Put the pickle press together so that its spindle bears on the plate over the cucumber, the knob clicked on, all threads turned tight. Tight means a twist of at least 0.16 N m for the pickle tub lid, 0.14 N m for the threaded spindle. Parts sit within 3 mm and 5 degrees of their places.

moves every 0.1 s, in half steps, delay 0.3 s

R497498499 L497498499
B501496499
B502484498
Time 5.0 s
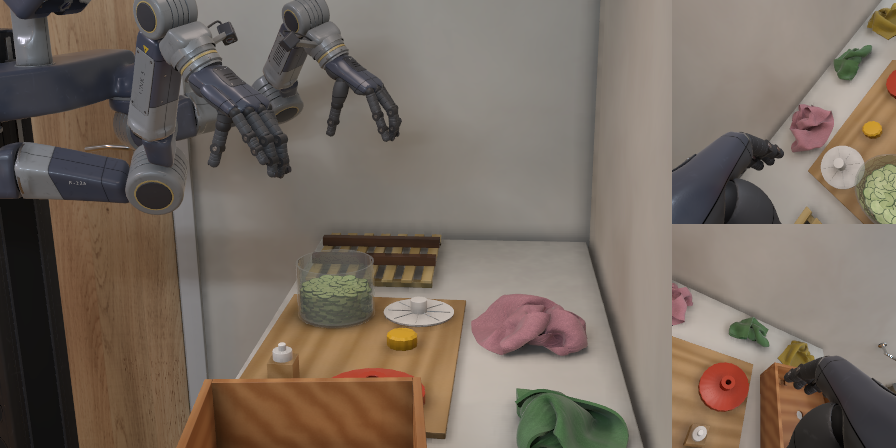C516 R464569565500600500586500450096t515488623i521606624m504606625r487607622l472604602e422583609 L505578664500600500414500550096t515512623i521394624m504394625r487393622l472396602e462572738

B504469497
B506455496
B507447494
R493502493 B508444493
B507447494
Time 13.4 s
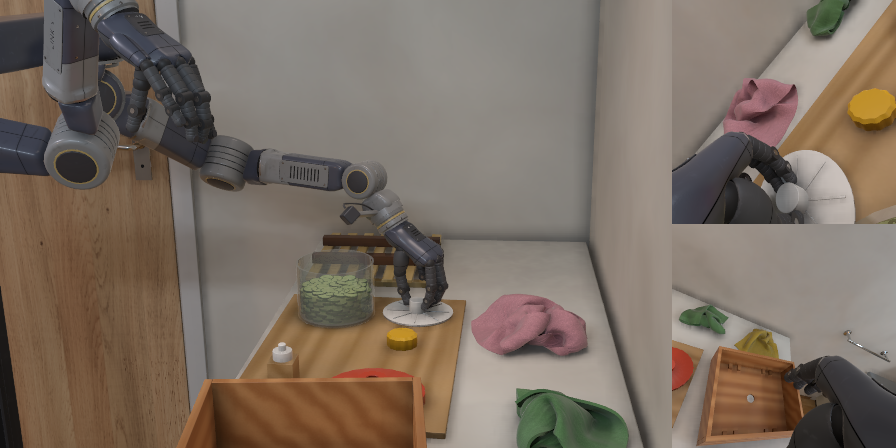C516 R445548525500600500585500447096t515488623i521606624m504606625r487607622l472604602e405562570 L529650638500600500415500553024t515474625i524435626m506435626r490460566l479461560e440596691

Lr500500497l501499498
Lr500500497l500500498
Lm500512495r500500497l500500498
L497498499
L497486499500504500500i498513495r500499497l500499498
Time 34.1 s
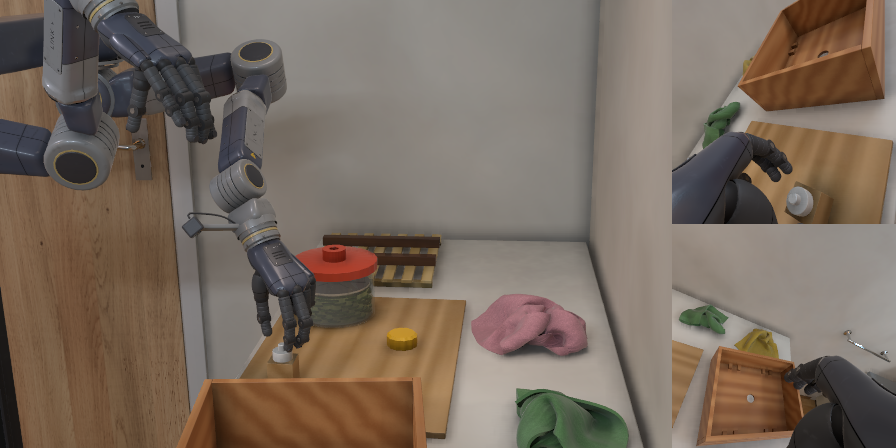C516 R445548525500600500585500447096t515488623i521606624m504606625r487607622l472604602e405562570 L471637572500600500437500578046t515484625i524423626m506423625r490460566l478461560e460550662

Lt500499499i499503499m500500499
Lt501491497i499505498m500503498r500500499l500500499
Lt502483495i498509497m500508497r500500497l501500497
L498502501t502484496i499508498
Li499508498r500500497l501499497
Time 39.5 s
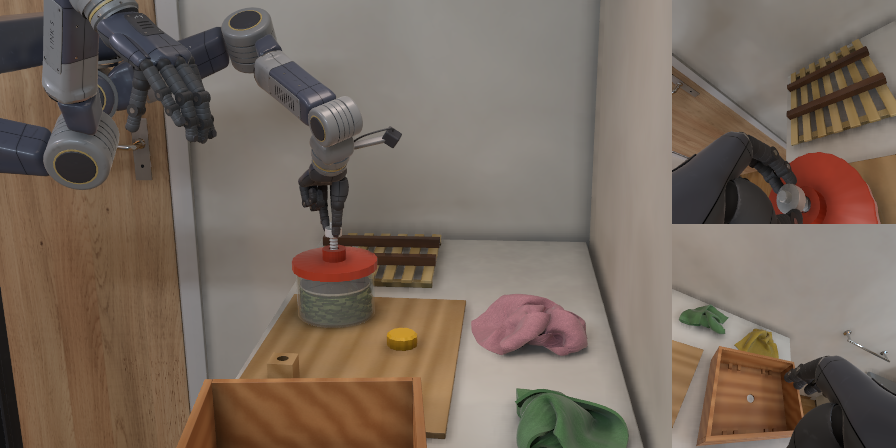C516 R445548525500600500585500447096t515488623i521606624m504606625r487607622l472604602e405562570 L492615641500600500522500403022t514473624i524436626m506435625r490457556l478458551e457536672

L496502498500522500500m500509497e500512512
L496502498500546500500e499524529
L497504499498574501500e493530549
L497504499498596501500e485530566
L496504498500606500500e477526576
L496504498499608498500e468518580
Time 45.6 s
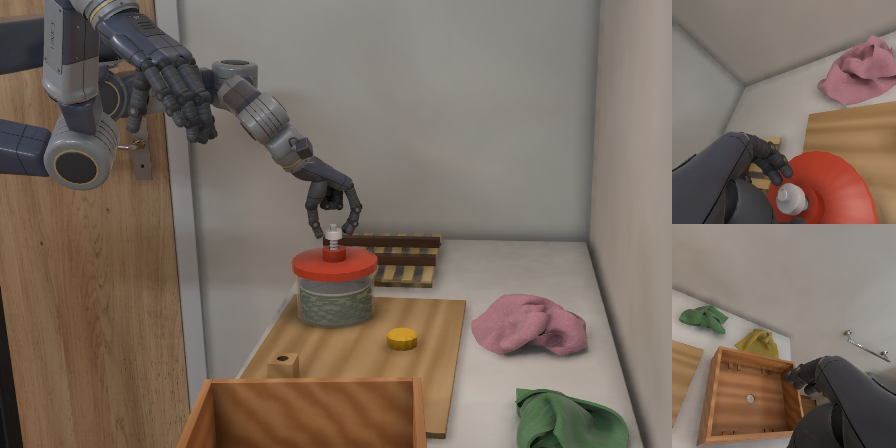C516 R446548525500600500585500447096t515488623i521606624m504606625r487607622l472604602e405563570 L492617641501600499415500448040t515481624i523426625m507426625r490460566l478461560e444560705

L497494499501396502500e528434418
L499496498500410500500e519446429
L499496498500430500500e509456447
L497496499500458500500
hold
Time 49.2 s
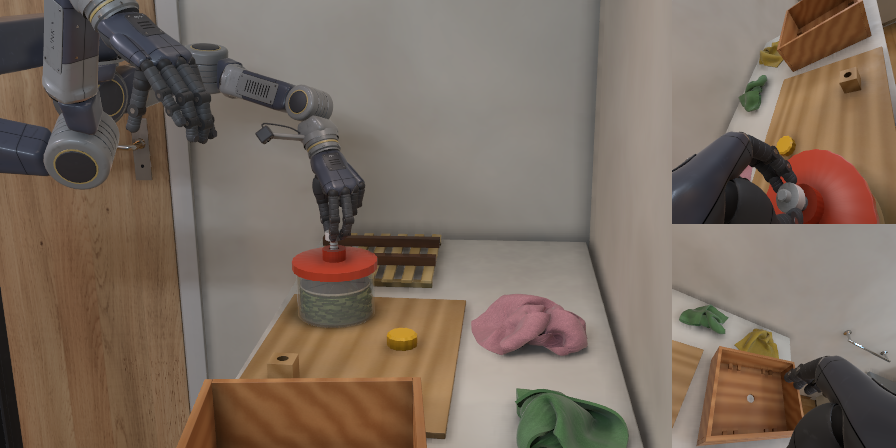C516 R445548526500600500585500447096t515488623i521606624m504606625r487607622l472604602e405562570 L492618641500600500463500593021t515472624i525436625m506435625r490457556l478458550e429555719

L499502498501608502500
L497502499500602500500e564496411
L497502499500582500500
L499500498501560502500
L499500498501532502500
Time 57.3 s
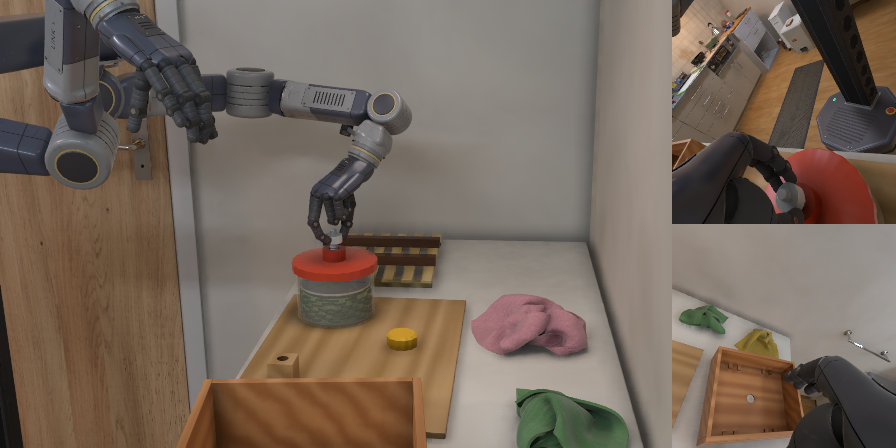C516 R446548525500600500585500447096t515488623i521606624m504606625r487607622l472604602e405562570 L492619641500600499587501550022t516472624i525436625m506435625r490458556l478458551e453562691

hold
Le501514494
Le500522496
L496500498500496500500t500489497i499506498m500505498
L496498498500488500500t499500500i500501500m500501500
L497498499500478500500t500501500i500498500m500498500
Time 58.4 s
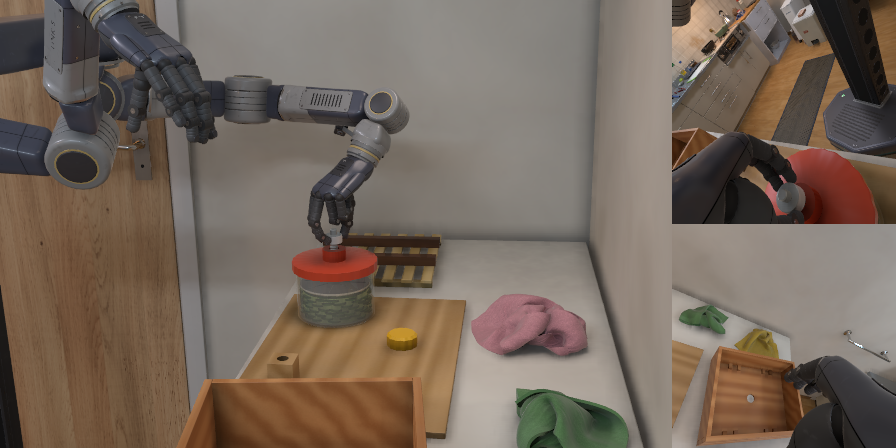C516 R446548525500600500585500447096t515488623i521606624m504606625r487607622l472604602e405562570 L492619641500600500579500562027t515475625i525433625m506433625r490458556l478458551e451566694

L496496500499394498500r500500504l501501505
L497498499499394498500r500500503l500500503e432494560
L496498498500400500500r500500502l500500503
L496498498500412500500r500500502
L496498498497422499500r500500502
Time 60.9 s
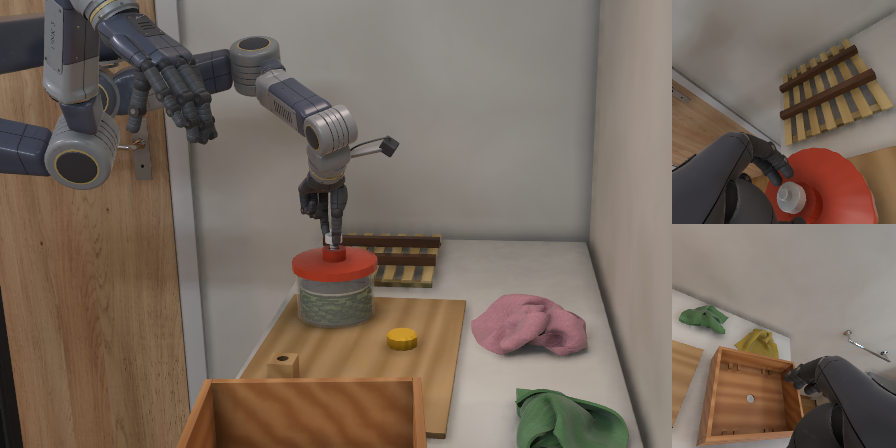C516 R446548525500600500585500447096t515488623i521606624m504606625r487607622l472604602e405562570 L492619641500600500520500402040t515481625i524426625m506426625r490460566l478461560e458547676

L497498499500504500500t500492500i500508500m501507500e500492496
L497498499500506500500t500487500i500512500m501512500e498484497
L497498499499508498500t500488500i500512500m500512500e498482497
L496498500500510500500t500496499i499502499m500502499e498482494
L497500499500520500500t501489496i499504498m499504497r500500497l501500498e497478495
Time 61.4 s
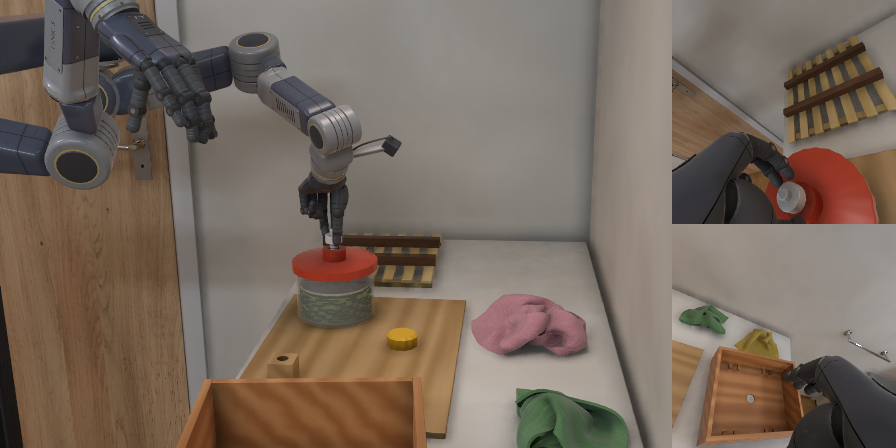C516 R446548525500600500585500447096t515488623i521606624m504606625r487607622l472604602e405562570 L492619641500600500520500402031t515477625i524430626m506430625r490460566l478461560e458546676

L496504498500536500500t501480493i498508497m499507496
L497502499500566500500t501480493i499509497r500500497l501500497
L497502502500592500500t500480494i498512497m500510497r500500497e483504556
L497502502500604500500r500500497l501500497e477524576
L496502500500606500500r500500497e469530586
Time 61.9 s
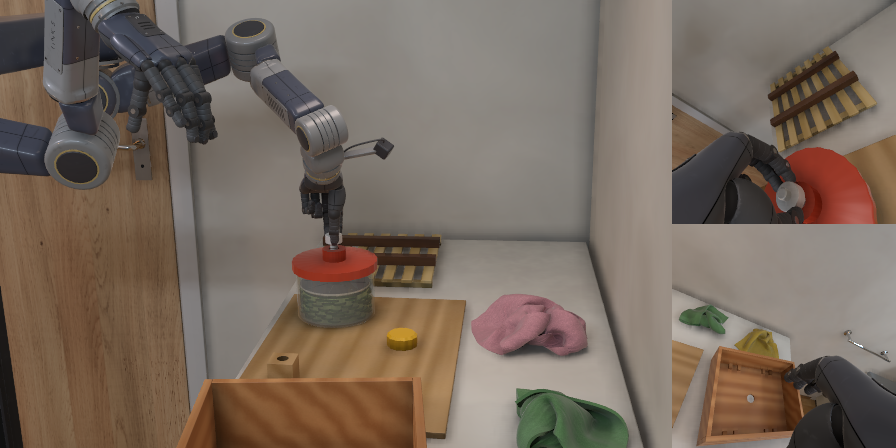C516 R446548525500600500585500447096t515488623i521606624m504606625r487607622l472604602e405562570 L492619641500600500497500400022t516471624i524434625m506434625r490460564l479461558e457540676

L496502500500606500500i499511497m500509497r500500497l500500498
L497502499500606500500r500499497l500500498
L497502499500608500500
L496502500497606499500l500499498e427490582
L496502500497596499500r499499499
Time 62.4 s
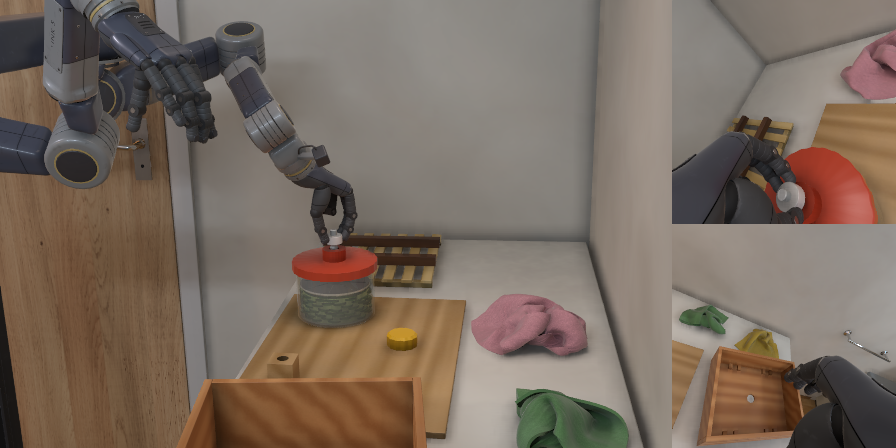C516 R446548526500600500585500447096t515488623i521606624m504606625r487607622l472604602e405562570 L492619641499600500416500446022t516471624i524435625m506435625r490460559l479461554e449543695

L496502500500588500500e449482542
L496502500500578500500e462488529
L496502500498566501500r500499499l500499499
L498502501498558501500e485514514
L498502501500556500500
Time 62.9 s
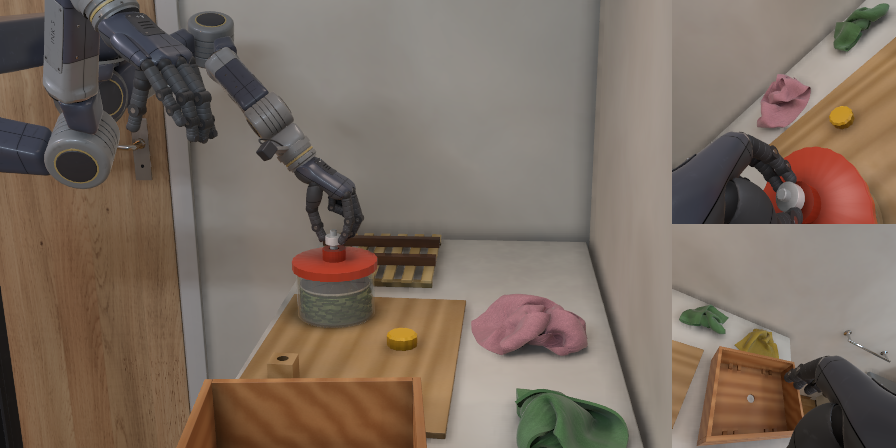C516 R446548526500600500585500447096t515488623i521606624m504606625r487607622l472604602e405562570 L492619641500600501405499532021t515471624i524435625m506434625r490459557l479460552e433539713

L498502501500558500500
L498502501498562501500
L498502501498564501500
L498502501498570501500e520572490
L497502499500584500500
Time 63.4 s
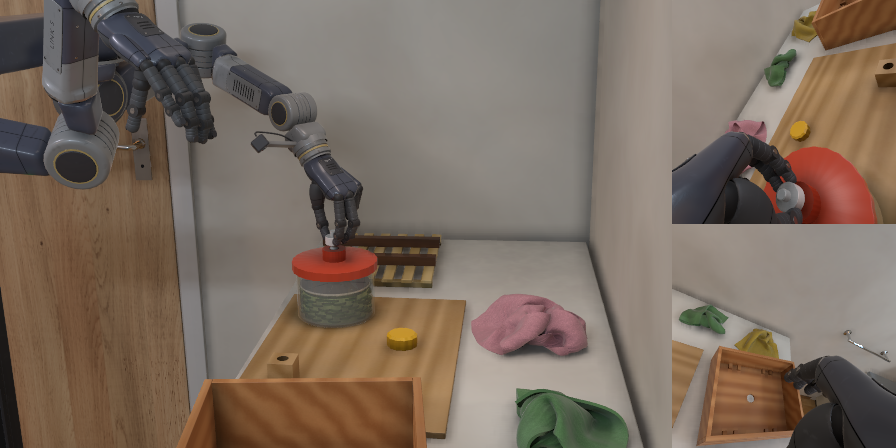C516 R445548525500600500585500447096t515488623i521606624m504606625r487607622l472604602e405562570 L492620641500600501437499578021t515471624i524435625m506434625r490458556l478459551e428544719

L497502499500598500500e557548452
L499502498501606502500
L499502498501608502500e579512419
L497502499499606503500
L497502499501600502500e568492409
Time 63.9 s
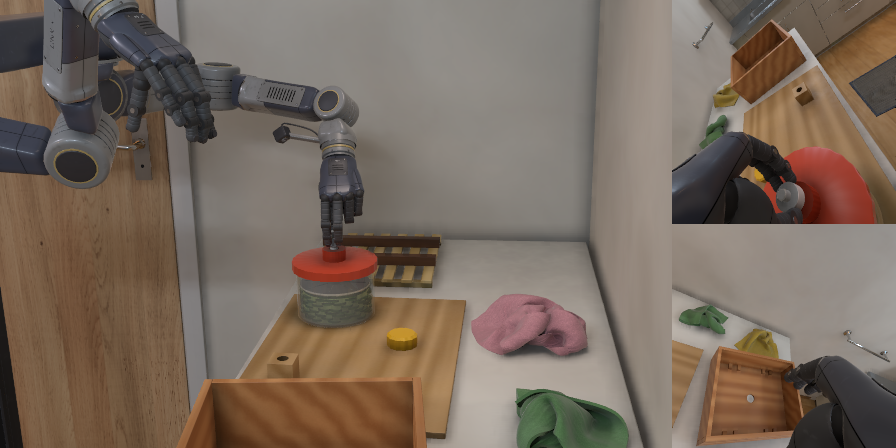C516 R445548525500600500585500447096t515488623i521606624m504606625r487607622l472604602e405562570 L492620642501600500509499600021t515471624i524435625m506434625r490458556l478459551e434562715

L497502499500584500500
L496500498500560500500
L496500498501530502500
hold
hold
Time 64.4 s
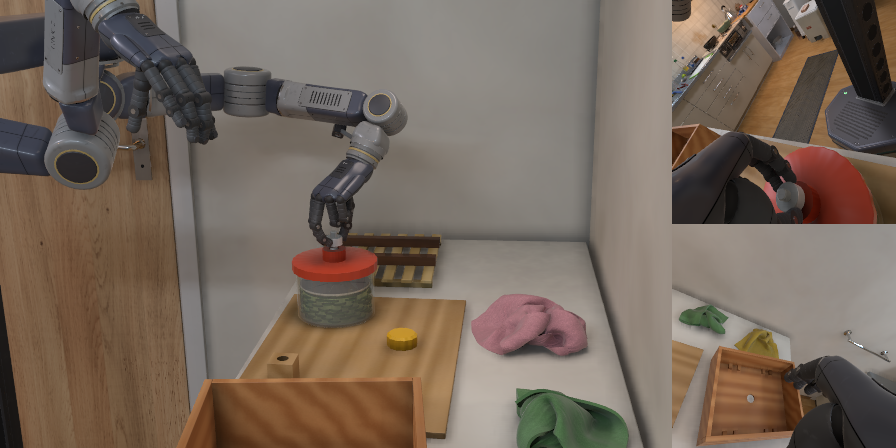C516 R446548525500600500585500447096t515488623i521606624m504606625r487607622l472604602e405562570 L492620641501600499582500557021t515471624i524435625m506434625r490458556l478459551e451562694

hold
L497500499502492499500t501486496i499507498m500506498r500499500
L497498499500484500500t500497500i500502500m500501500r500499500
L497498499500472500500t500501500i500499500m500499500r500501500e492502517
L497498499500458500500t500502500i500497500m500498500r500501500
L496498500500432500500t501503500i499496500m500497500e466506555
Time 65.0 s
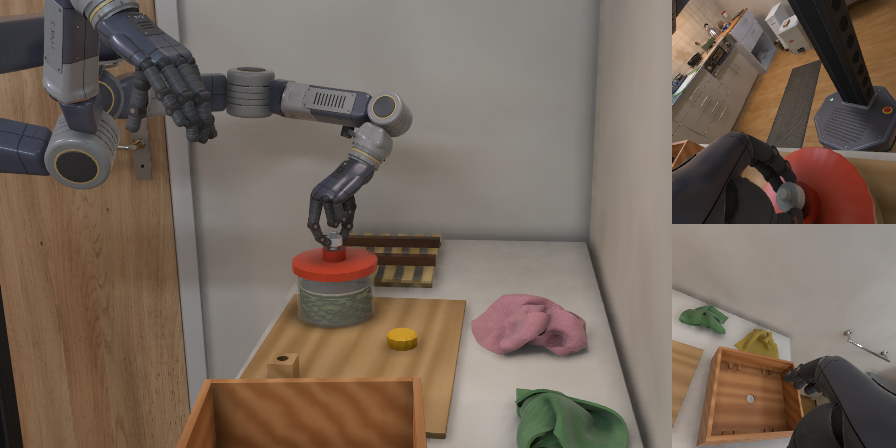C516 R446548525500600500585500447096t515488623i521606624m504606625r487607622l472604602e405562570 L492620641500600500586500551022t515472624i524435625m506434625r490458556l478459551e453562691

L496498500500408500500t501505500i499494500m500495500r500500501l500500501
L496496500500396500500t501507500i500494500m500494500r500500503l500501503e432500584
L496496500499394498500t500505500i500496500r500501503
L496496500500394500500r500501507l501501505e432476565
L496494498499398498500e445452547
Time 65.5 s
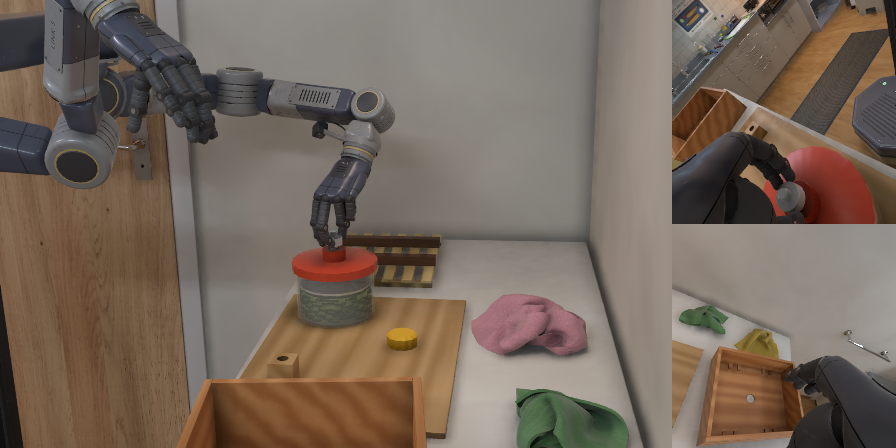C516 R446548525500600500585500447096t515488623i521606624m504606625r487607622l472604602e405562571 L492620641500600501549499587031t515476625i524430626m506430625r490458557l478459551e445563704

L496498498499412498500l500500503e462432529
L497500499499426498500r500500502l500500502e484420505
L497500499500434500500r500500502l500500502
L497498499500440500500e504424481
L496496498498444501500e506454484
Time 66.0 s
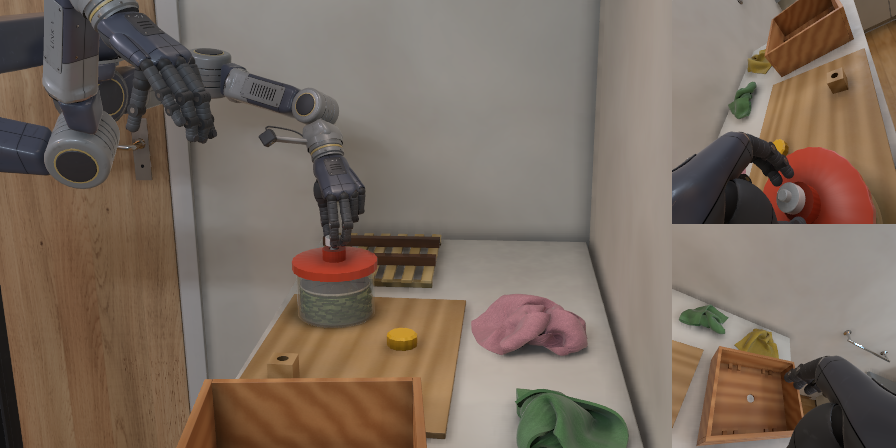C516 R445548525500600500585500447096t515488623i521606624m504606625r487607622l472604602e405562570 L492620641500600501459499591039t515481625i524426626m506426625r490459564l479460557e429553719

L496498498498444501500l501501501e509494492
L496498498500444500500e512530500
L499498498499436498500
L500498500499424498500
L501496497502416499500
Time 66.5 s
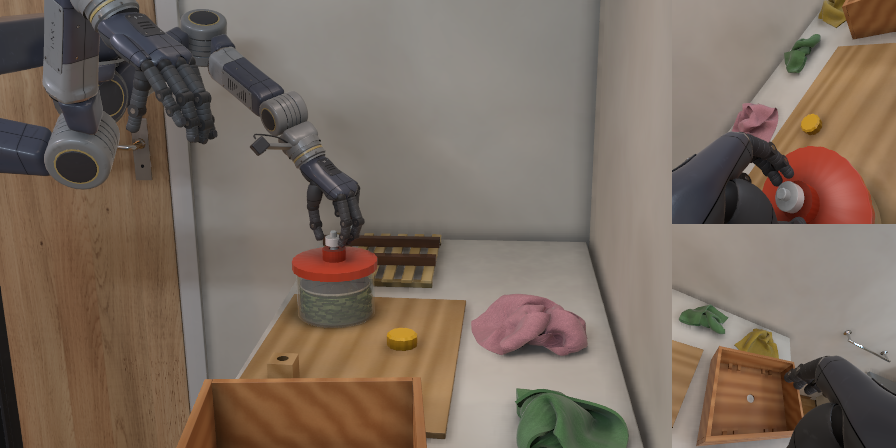C516 R446548525500600500585500447096t515488623i521606624m504606625r487607622l472604602e405562570 L491620641499600500417499555040t515481625i524426626m506426625r490459566l479461559e429538716

L500496496502406499500e568522443
L499498498502398499500e575516424
L500500500500394500500
L497498499500392500500e564530411
L496500500501392502500e554524413
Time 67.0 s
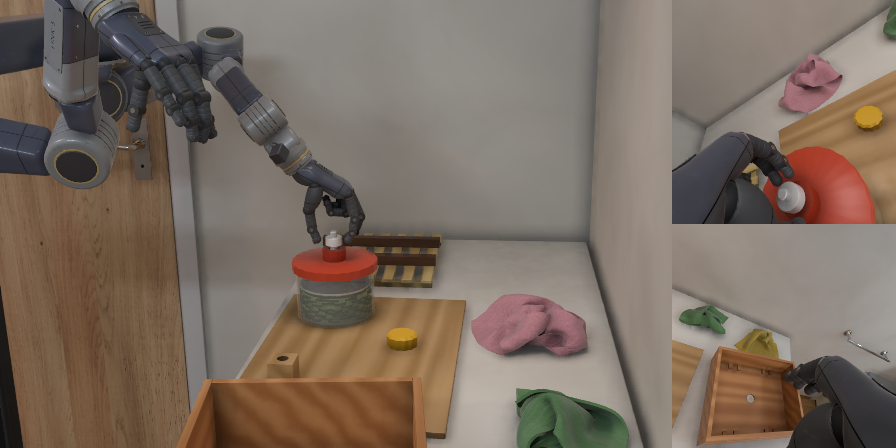C516 R445548525500600500585500447096t515488623i521606624m504606625r487607622l472604602e405562570 L492620641500600500401500486040t515481625i524426626m506426625r490460566l479461560e439546709

L496500500502394503500e545492410
L494500499502394503500e535462409
L496496498503400501500e523448414
L499496498500418500500e514458432
L499496498499440498500e506476458
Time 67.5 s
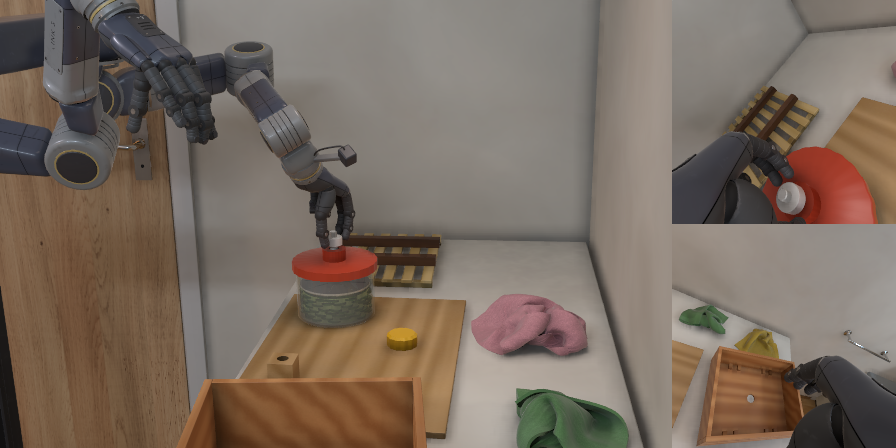C516 R446548526500600500585500447096t515488623i521606624m504606625r487607622l472604602e405562570 L492620641500600499457499410040t515481625i524426626m506426625r490460566l479461560e454550688

L497496499499470498500
L497498499500492500500
hold
hold
L497498499500504500500t500494500i500507500m500506500
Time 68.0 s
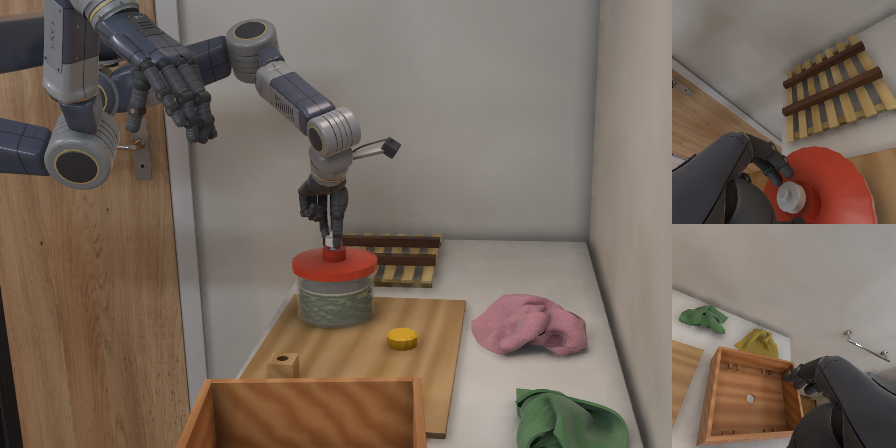C516 R446548525500600500585500447096t515488623i521606624m504606625r487607622l472604602e405562570 L492620641500600500522500402040t515481625i524426626m506426625r490460566l479461560e458541673

L497498499500508500500t500487500i500513500m500512500
L497498502500508500500t500488500m500512500
L496498500500510500500t500495500i500502500m500506500
L496502498500520500500t500495498i499504498m500502498
L498504497500536500500t501486496i498508497m500504497r500500497l500500498
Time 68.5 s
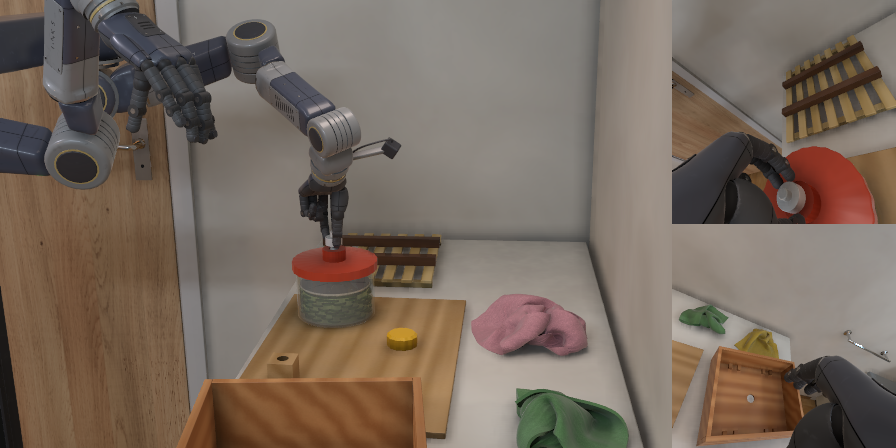C516 R446548525500600500585500447096t515488623i521606624m504606625r487607622l472604602e405562570 L492620641500600500519500402028t515475625i524433626m506432626r490460566l479461560e458541673

L497504499500570500500t501479493i498513496m500509496l500500497e490496533
L496504500500600500500t501479493m500510496r500500497l501500497e483514566
L496502500500614500500r500500497l501499497e472518587
L497502499498618501500r500500497e461528599
L497502499499618498500r500500497l500500498
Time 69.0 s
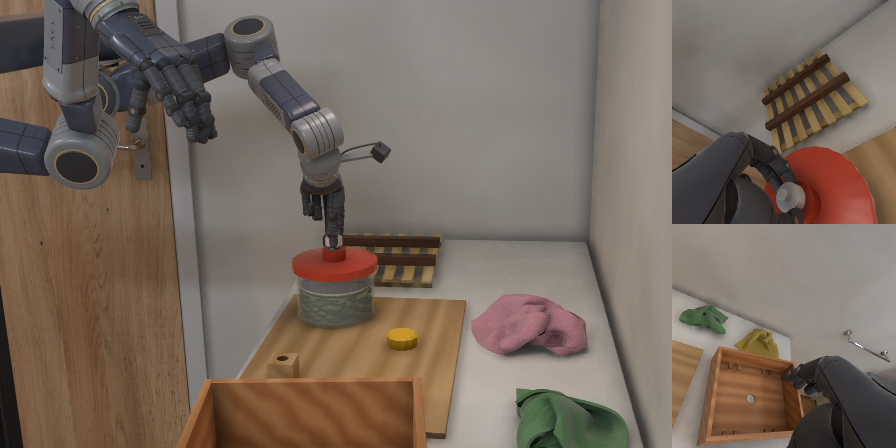C516 R446548525500600500585500447096t515488623i521606624m504606625r487607622l472604602e405562570 L492620641500600500487500401022t516472624i524435626m506435625r490460564l479461558e456539677

L497502499499616498500r500500497l500500498
L497502499500616500500e430484583
L497502499500612500500r500499497l500499498
L496502500499592498500e442482551
L494502499497572499500
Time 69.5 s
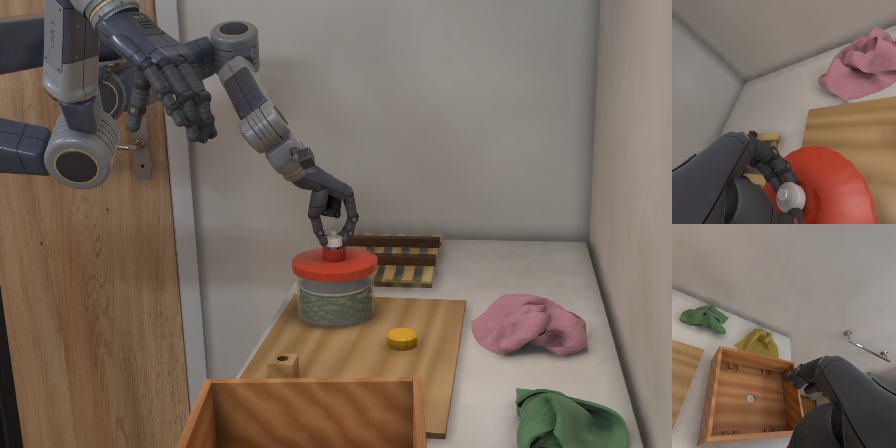C516 R445548526500600500585500447096t515488623i521606624m504606625r487607622l472604602e405562570 L492620641500600500407500464021t516472624i524436625m506436625r490460560l479461554e444542702

L494502499498562501500r499499499l500499499e474492519
L496500500500558500500
L496500500500556500500e489516512
L497502499500554500500r500499499l500499499
L497500499498554501500
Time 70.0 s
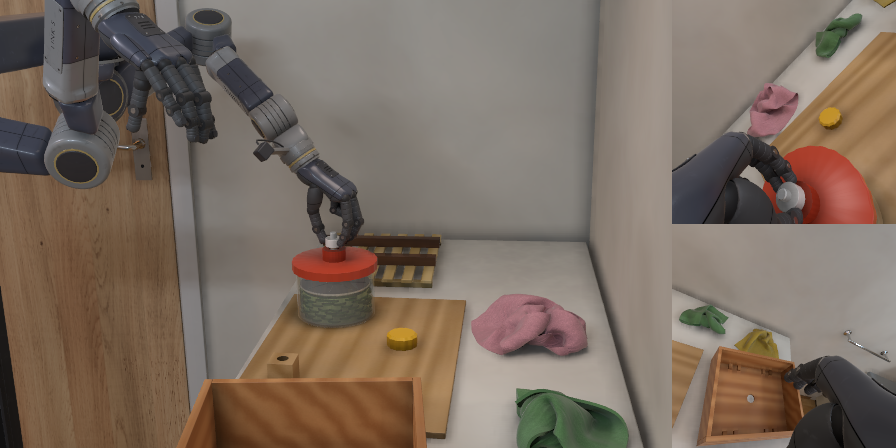C516 R446548525500600500585500447096t515488623i521606624m504606625r487607622l472604602e405562570 L492621641500600500410500543021t515472624i524435626m506435625r490459557l479459552e431537715

L497500499498556501500
L497502499500564500500
L497500499500576500500e520570490
L497500499500586500500
L497502499500598500500e557542452
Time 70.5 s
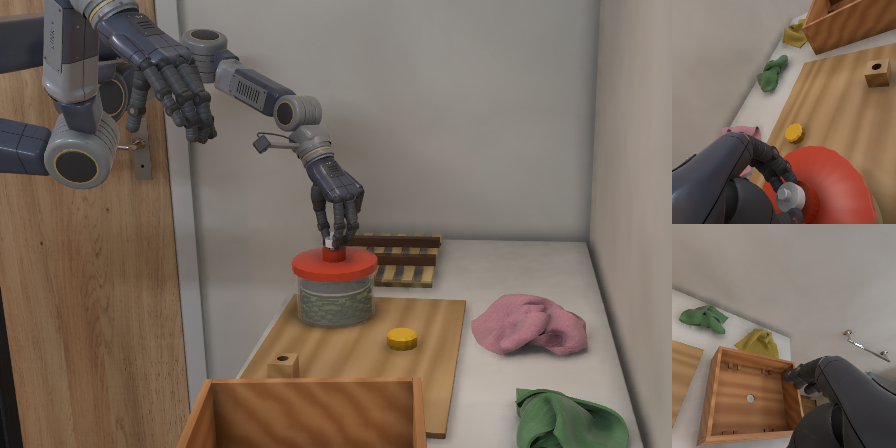C516 R445548526500600500585500447096t515488623i521606624m504606625r487607622l472604602e405562570 L492621641500600500442500582021t515472624i524436626m506435625r490457556l478458551e428549719

L497502499500610500500
L497502499502616499500e582512412
L497502499502616499500
L497500499502596499500e563490412
L497500499502570499500
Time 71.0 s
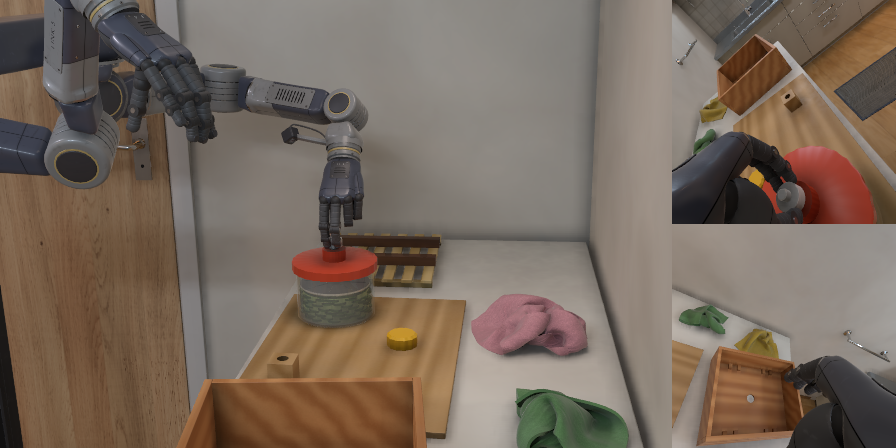C516 R446548525500600500585500447096t515488623i521606624m504606625r487607622l472604602e405562570 L492621641500600500523500597021t515472624i524436626m506435625r490457556l478458551e439563710

L497500499502540499500
hold
hold
hold
hold
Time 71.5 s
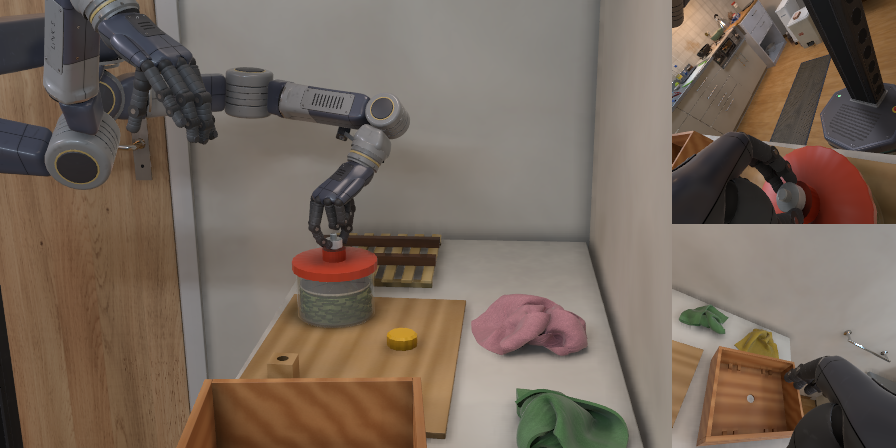C516 R446548525500600500585500447096t515488623i521606624m504606625r487607622l472604602e405562570 L492621641500600499584501555021t515472624i524436625m506436625r490457556l478458551e452562692

hold
Lt501479493m500508497e501518494
Lt501480494i498511497e501526494
L497500499500496500500t500490498i499505499m500504499
L497498499500488500500t500501500i500499500m499500500
L497498499500478500500t500502500i500498500m500499500
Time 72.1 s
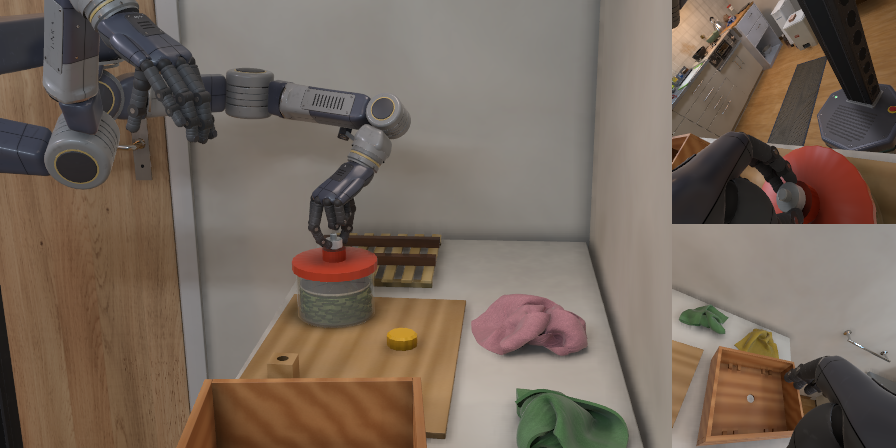C516 R445548525500600500585500447096t515488623i521606624m504606625r487607622l472604602e405562570 L492621641500600500584500554021t515472624i524436626m506436625r490457556l478458551e452564692

L497496499500466500500t500503500i500497500m500497500
L496496500500442500500t501503500i500497500m500496500e467506549
L496498500502410499500t501506500i500492500m500493500r500501502l500501502
L497498502502390499500t500505500i499493500r500501504l500501503
L497496502499384498500i499496500r500503505l501502506
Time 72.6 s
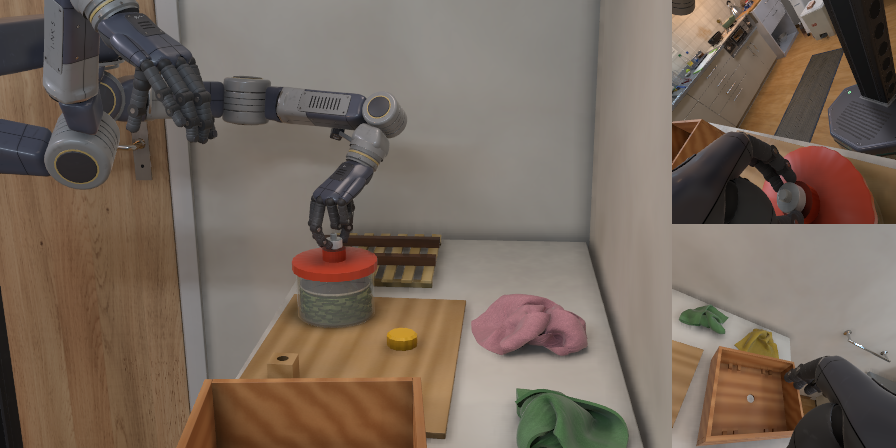C516 R446548525500600500585500447096t515488623i521606624m504606625r487607622l472604602e405562570 L492621641500600500574500567026t515475624i525433626m506433625r490457556l478458551e450567695

L496496500499390498500r500501506l500501503
L496496498499402498500m500499500e443484548
L498496497499412498500r500499503l500500502
L496498498497420499500r500500502e473456524
L496498498497428499500r500500502
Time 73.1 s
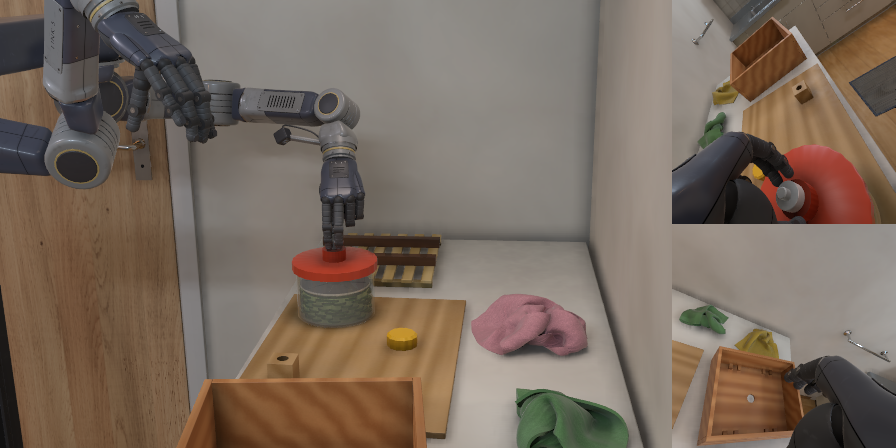C516 R445548526500600500585500447096t515488623i521606624m504606625r487607622l472604602e405562570 L492621642500600501488499599039t515480624i524426626m506427625r490460562l478460556e432570715

L496498498500434500500l500500501e506440501
L496498498500434500500
L496498498500430500500l501500501
L497500499500428500500
L500498500500424500500e541512471
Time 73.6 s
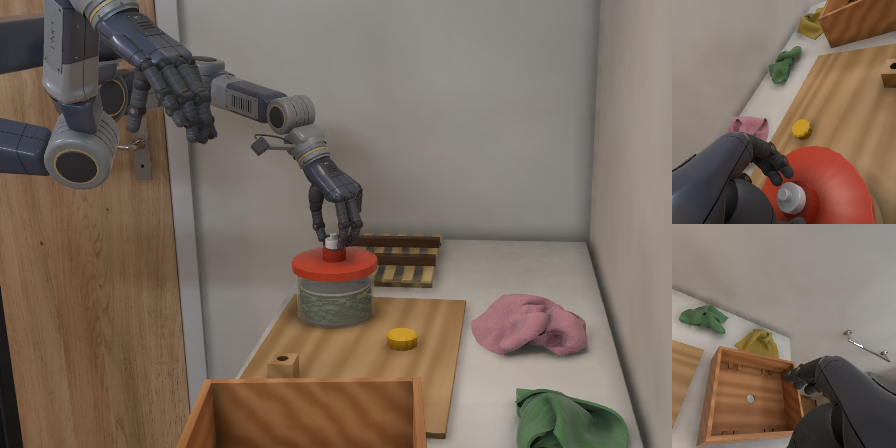C516 R445548525500600500585500447096t515488623i521606624m504606625r487607622l472604602e405562570 L492621641500600500425500567040t515481624i524426626m506426625r490460566l478460558e426557721

L499498498500412500500l500501501
L499498498500400500500e572516435
L499498498500390500500
L499498498502384499500e577526406
L496498498503382501500e572502397
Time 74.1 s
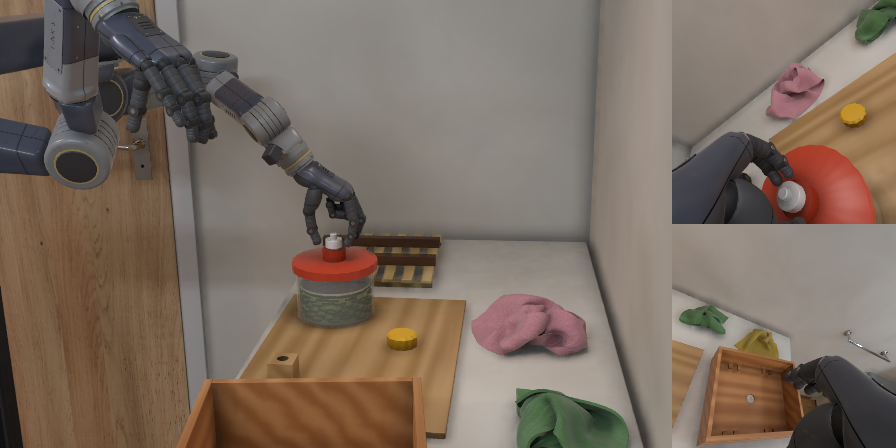C516 R446548526500600500585500447096t515488623i521606624m504606625r487607622l472604602e405562570 L491621641499600500400499502040t515481624i524426626m506426625r490460566l479460559e435558714

L494500499501384502500e563460398
L497498499501384502500e546428402
L498496501501386502500e534424405
L497496499500406500500e519442426
L499494498500434500500e511460446
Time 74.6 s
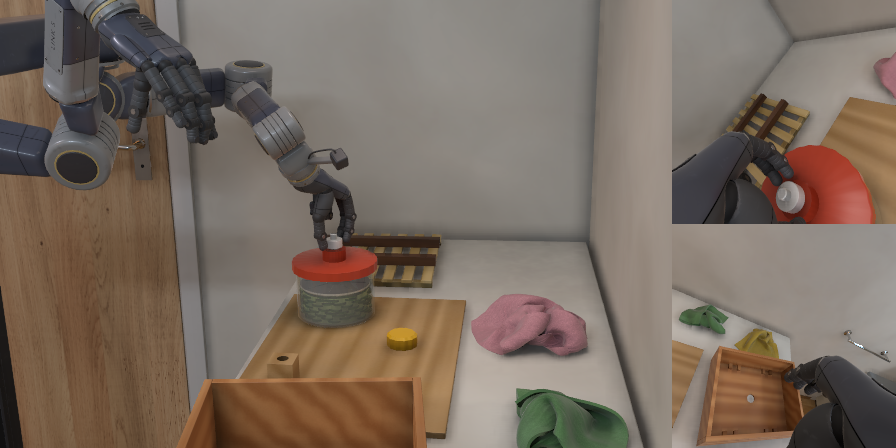C516 R446548525500600500585500447096t515488623i521606624m504606625r487607622l472604602e405562570 L492621641500600499449499414040t515481624i524426626m506426625r490460566l479461559e453558691

L497496499500464500500
L497498499
hold
hold
L497498499500504500500t500496500i500506500m500504500
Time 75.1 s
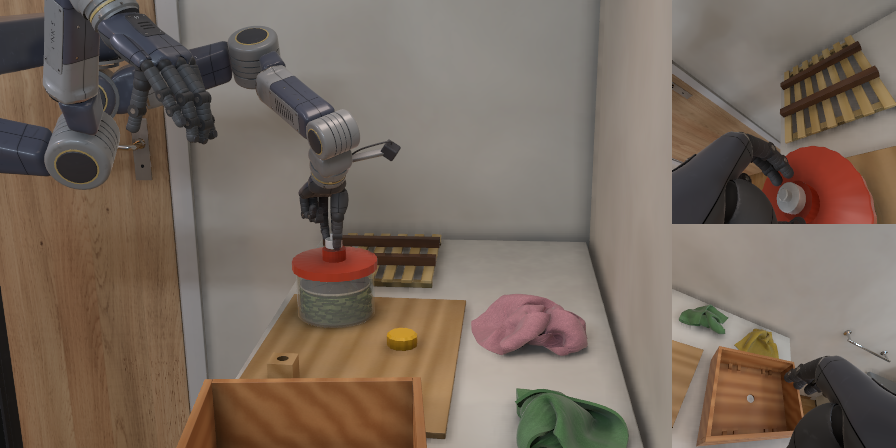C516 R446548525500600500585500447096t515488623i521606624m504606625r487607622l472604602e405562570 L492621641500600500520500402040t515481624i524426626m506426625r490460566l479461559e458544675

L497498499500508500500t500488500i500513500m500512500
L497498499500508500500t500488500m500512500e500492496
L497498499500510500500t500493500m500505500
L496500498500520500500t501494498i499506498m500502498
L496504498500536500500t502480493i498513495m500509495r500500498l500500498
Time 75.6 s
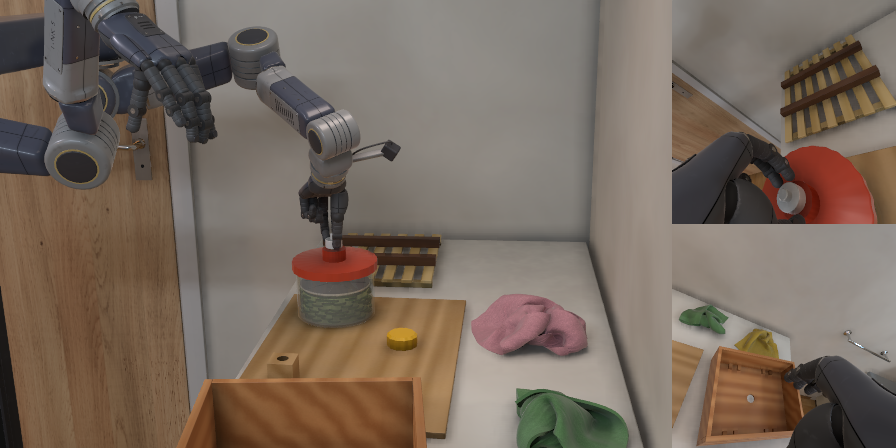C516 R446548525500600500585500447096t515488623i521606624m504606625r487607622l472604602e405562570 L492621641500600500518500402030t515476624i524432626m506431625r490460566l479461559e458544675

L497504499500568500500t503468487i497519493m499515493r500500497l501500497
L497502499500596500500t503465485i497521492m499517493r500500497e482494554
L497502499500610500500r500500497l501499497e475508575
L497502499498612501500r500500497e464520592
L497502499499612498500r500500497l500500498
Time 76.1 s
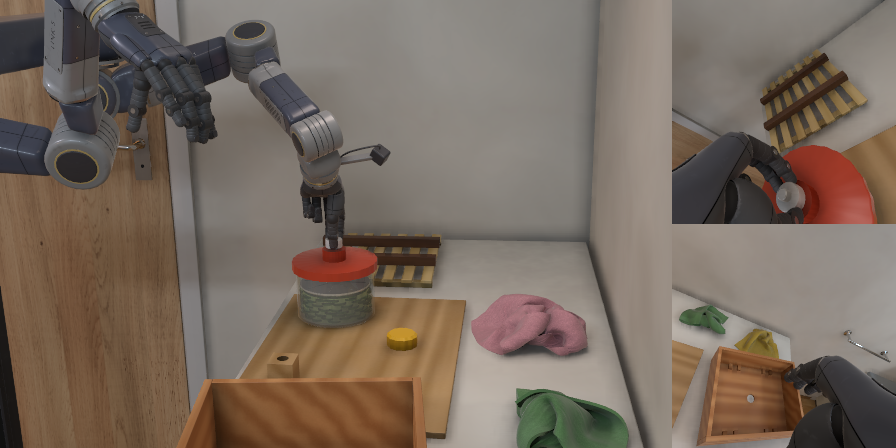C516 R446548525500600500585500447096t515488623i521606624m504606625r487607622l472604602e405562570 L492621641500600500487500401021t516471624i524435626m506435624r490460564l479461558e456541678

L497502499499612498500r500500497l500500498
L497502499500612500500e431484589
L497502499500610500500r500499497l500499498e430480576
L497502499499594498500
L496502500498578501500e454508543
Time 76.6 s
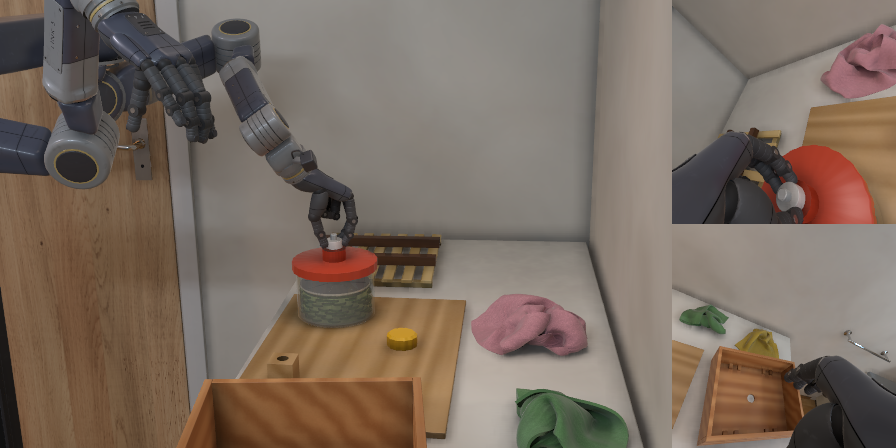C516 R445548526500600500585500447096t515488623i521606624m504606625r487607622l472604602e405562570 L492621641500600500408500461020t516471624i525436626m505436625r490460560l479460554e445541701

L494504499498570501500t503466485r499499499l500499499
L494504499498562501500
L497504499500556500500
L497506499500552500500r500498499e492540517
L497506499498552501500e490588525
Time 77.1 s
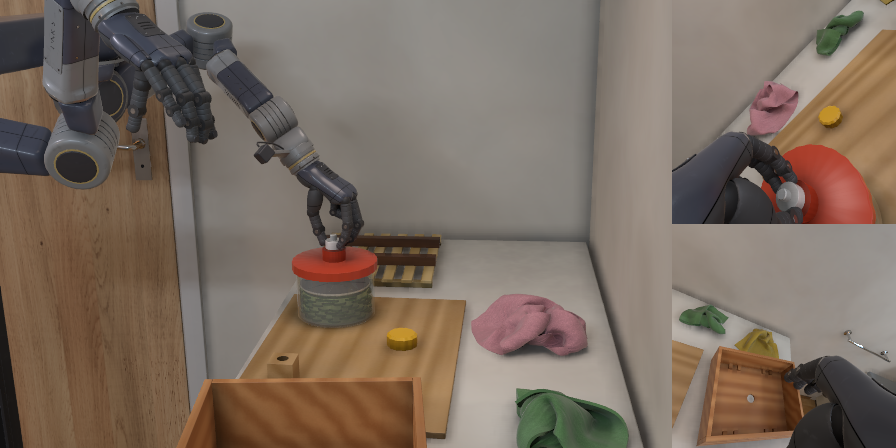C516 R446548526500600500585500447096t515488623i521606624m504606625r487607622l472604602e405562570 L492622641500600500409499542020t515471624i525436626m505436625r490459557l478459552e431539715

L497506499498558501500e491624523
L497508499498568501500e500622504
L497508499499576503500e520590483
L497510499501588502500e541558464
L497510499501602502500e562538444
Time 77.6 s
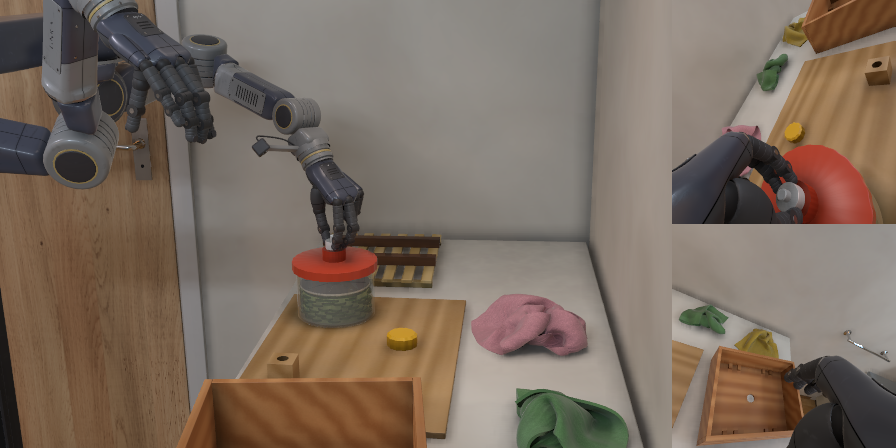C516 R445548526500600500585500447096t515488623i521606624m504606625r487607622l472604602e405562570 L492622641501600500443500582020t515471624i525436625m505436625r490457556l478458551e428553720

L497510499501602502500e570518434
L497510499499592503500e564504433
L496510500499570503500
L494508502501542502500t497466485i496521492m501513494
L492508503503524501500
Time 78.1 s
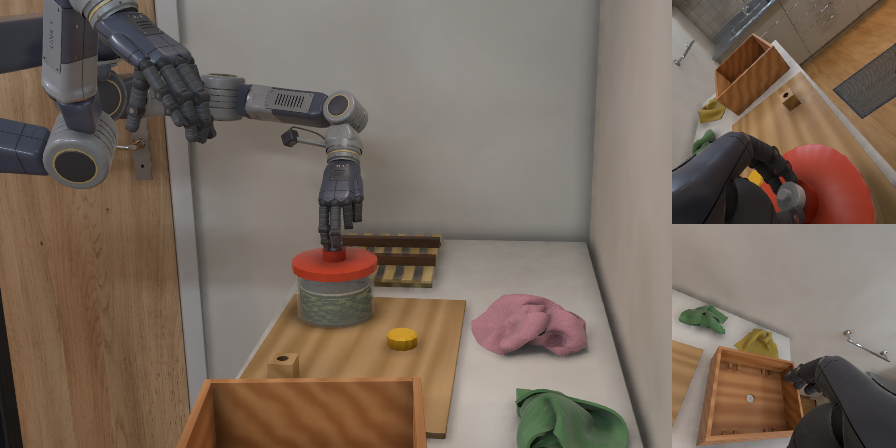C516 R445548525500600500585500447096t515488623i521606624m504606625r487607622l472604602e405562570 L492622641501600500522500598020t518471624i525436625m505437624r490457556l478458551e439567710

L492508503501520502500t493466485m501511495
L492510503502520503500
L492508503502520503500
L493508504503518501500t491466485
L495508503503514501500
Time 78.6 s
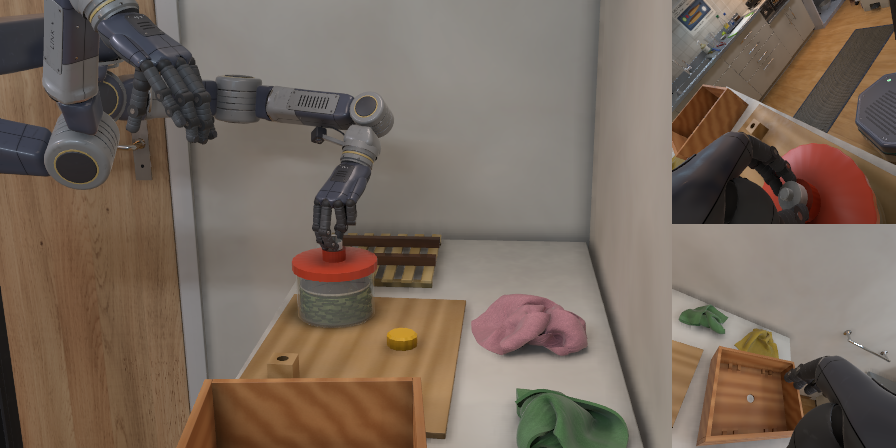C516 R445548525500600500585500447096t515488623i521606624m504606625r487607622l472604602e405562570 L493622641501600499557500582019t522471624i524435626m506438624r490457556l478458551e446567701

L495510503503512501500t489466485
L495510503501512502500
L495510503501512502500t487466485
L495510503504512502500
L495510503504510502500t485466484
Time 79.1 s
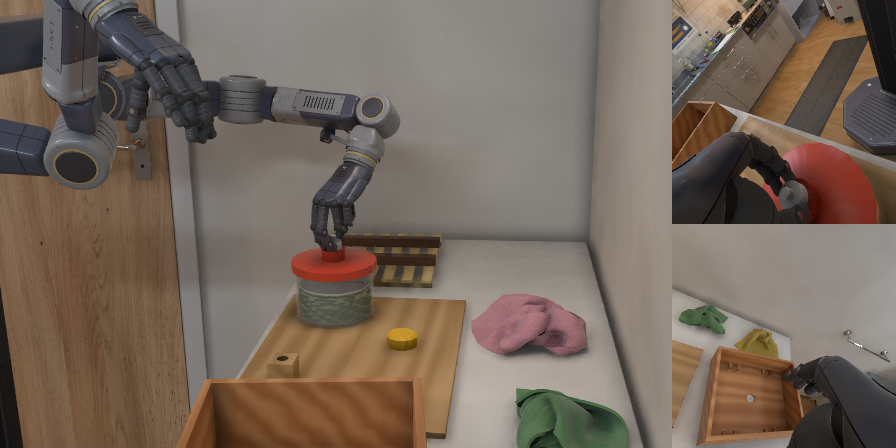C516 R445548525500600500585500447096t515488623i521606624m504606625r487607622l472604602e405562570 L492622641501600499567500574019t524471624i523435626m506439624r490457556l478458551e448566698

L497498499500500500500
hold
L497500499
Lt491467485i497521493m500515494
hold
